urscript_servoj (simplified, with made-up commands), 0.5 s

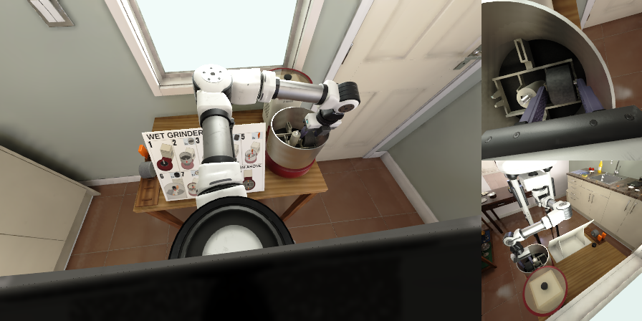R joints -9 99 96 107 98 84 -98, 646 -338 927, 26 0 -97, -1 -100 0, 52. Torso joints 655. Base. Head -6 58. Camera 238 -8 1432, 52 -6 -85, -11 -99 0
servoj([-0.1566, 1.7251, 1.6685, 1.8642, 1.7087, 1.4689, -1.7132])
rq_move(135)
set_torso([0.655])
set_base([0.000, 0.000, 0.0000])
set_head([-0.1100, 1.0167])

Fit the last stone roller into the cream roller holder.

servoj([-0.2158, 1.8127, 1.5506, 1.9046, 1.5932, 1.5414, -1.6865])
